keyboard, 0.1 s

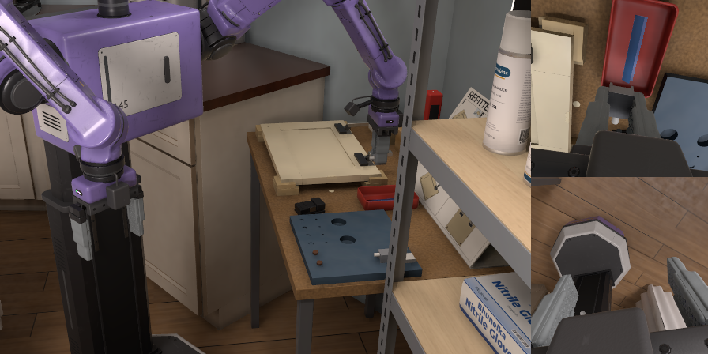R -258 568 915, 0 100 0, -67 0 -74, 94. L 288 640 1432, -1 100 0, 14 0 -99, 23. Base. Camera 1548, 0 44 90, 100 -1 0

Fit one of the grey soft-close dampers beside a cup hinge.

L> d2 w22 x23
